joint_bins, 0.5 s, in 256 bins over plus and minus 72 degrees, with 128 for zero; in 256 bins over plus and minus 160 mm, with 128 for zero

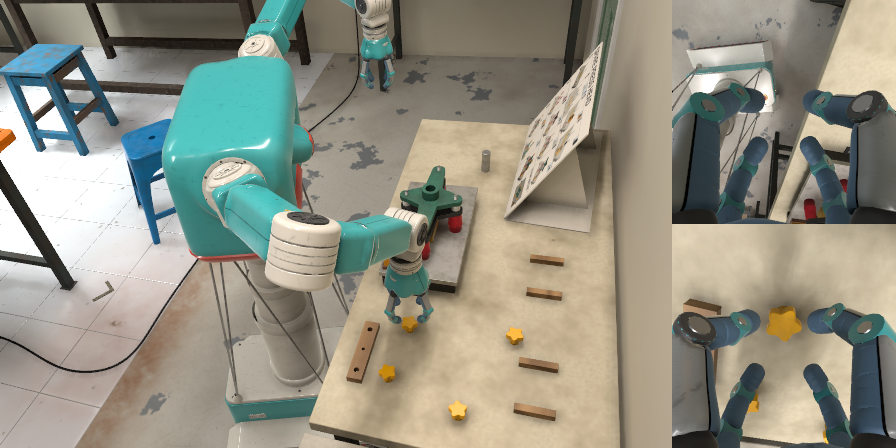R joints 106 86 -123 131 -90 57 -72, 336 -346 64, -1 0 -100, 66 -75 0, 49, tips 0 -31 123, 31 0 123, 0 31 123, -31 0 123. L joints 103 93 -86 130 -69 85 96, 337 323 212, -1 0 -100, 77 63 -1, 41, tips 0 27 123, 27 0 123, 0 -27 123, -27 0 124. Torso joints 395. Base. Camera 291 -1119 983, -7 75 -66, 99 -2 -13

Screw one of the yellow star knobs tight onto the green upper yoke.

119 122 127 125 119 121 133 68 128 135 128 121 128 128 128 122 128 135 128 128 128 128 128 128 128 128 128 83 128 128 128 128 128 128 128 128 128 128 128 128 128 128 128 128
